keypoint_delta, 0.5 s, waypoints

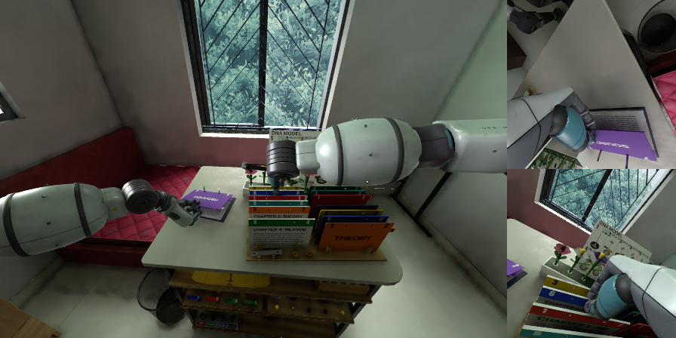R 91 413 508, 3 99 10, 28 -11 95, 0, tips 21 47 154, 24 70 155, 9 54 93. L -238 513 529, 28 36 89, -47 -76 45, 0, tips 20 -50 152, 29 -66 155, 9 -55 79. Base. Head 0 32. Camera 572, 0 53 85, 100 0 0

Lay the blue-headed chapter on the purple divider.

R500500500t502516494i503485494m500499496 L500500500498497503503503499t502505500i501496500m500500500 B500500500 E500501
